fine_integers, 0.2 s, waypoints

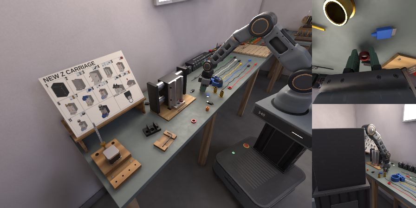R 249 -450 32, 10 -10 -99, 65 76 -1, 28. Base. Camera 921 276 637, -29 -74 -61, -90 42 -8
24885,-45027,3166,10463,28207,-862,2768,0,0,0

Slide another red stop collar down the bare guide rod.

27279,-43634,7057,10423,28205,-883,2511,1,0,2
